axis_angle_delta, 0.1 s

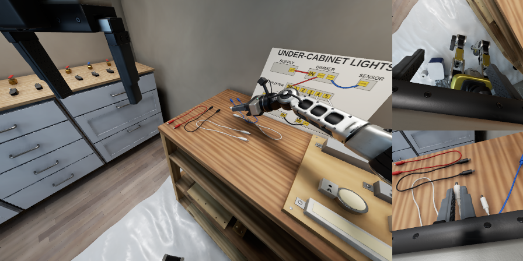R 671 -92 78, 46 72 -51, 84 -54 0, 10. L 285 188 314, 0 0 -100, 0 -100 0, 110. Base. Head 8 41. Camera 124 12 399, 75 11 -66, 15 -99 0

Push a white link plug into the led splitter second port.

right position: -0.1 1.2 6.4; rotation: 0.67 -0.50 -0.54 10.1; gripper: 0.0
left position: 0.0 0.0 0.0
base: 0.0 0.0 0.0
